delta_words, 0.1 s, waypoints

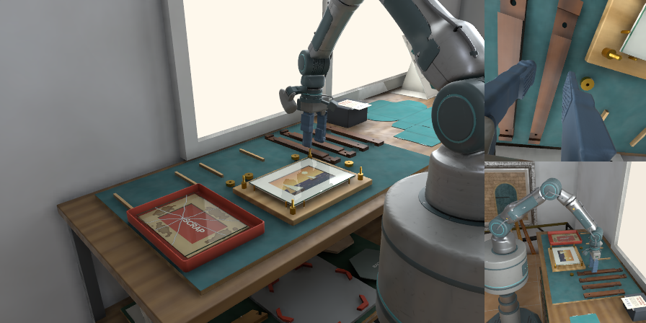R 179 500 1252, -7 100 -5, -77 -9 -63, 43. Base. Camera 557, -2 40 91, 100 6 0

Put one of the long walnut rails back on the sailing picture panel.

R down 24 away 2 close 4
